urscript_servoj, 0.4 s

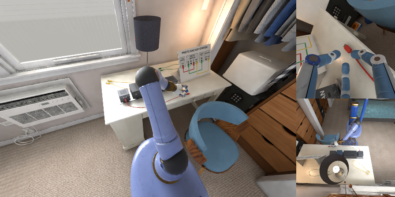R joints -11 45 -42 108 -61 27 -55, 484 -368 56, 3 -83 -56, -4 56 -83, 27, tips 0 -21 147, 18 11 146, -19 11 147. Torso joints 409. Base. Camera 14 125 656, 63 -22 -75, -33 -95 0
servoj([-0.1897, 0.7827, -0.7280, 1.8899, -1.0728, 0.4784, -0.9620])
rq_move(207)
set_thumb([0.000, -0.021, 0.147])
set_index([0.018, 0.011, 0.146])
set_middle([-0.019, 0.011, 0.147])
set_torso([0.409])
set_base([0.000, 0.000, 0.0000])

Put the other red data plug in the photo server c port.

servoj([-0.1858, 0.8006, -0.7335, 1.8872, -1.0811, 0.4613, -0.9444])
set_thumb([0.000, -0.022, 0.147])
set_index([0.019, 0.011, 0.146])
set_base([0.000, 0.000, -0.0003])
